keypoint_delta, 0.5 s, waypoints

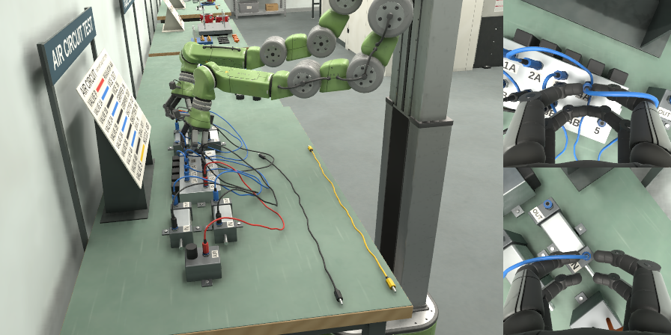R -297 631 1711, -24 90 -37, -88 -4 47, 16, tips 18 -16 131, 18 16 131, -18 16 131, -18 -16 130. L -222 640 1442, -29 94 -16, -46 0 89, 7, tips 18 11 131, 18 -12 130, -18 -5 131, -18 5 131. Base. Camera 709, -2 44 90, 100 4 0

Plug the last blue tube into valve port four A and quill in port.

R499500500506499497498499501t500500499i500501500m500500500r500499500 L501507501500498494493498507t500482487i500528479m500528475r500471476 B500500500
